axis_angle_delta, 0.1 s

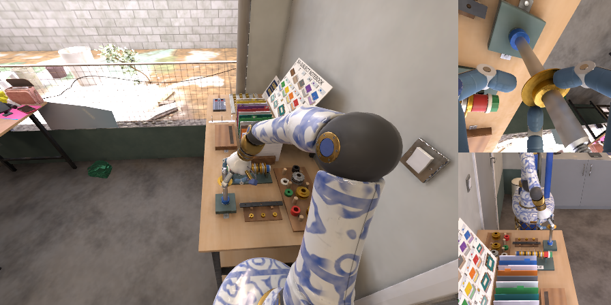R 478 126 166, 3 37 -93, 7 92 38, 42, tips 0 -29 131, 29 12 131, -23 14 131. Base. Camera 22 147 735, 74 -4 -68, -5 -100 0

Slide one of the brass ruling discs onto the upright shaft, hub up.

position: 0.4 0.1 -2.3; rotation: 0.94 -0.24 0.24 7.6; gripper: 2.7; thumb: 0.0 0.1 0.0; index: -1.1 -0.1 -0.3; middle: -0.1 0.0 0.0
base: 0.0 0.0 0.0
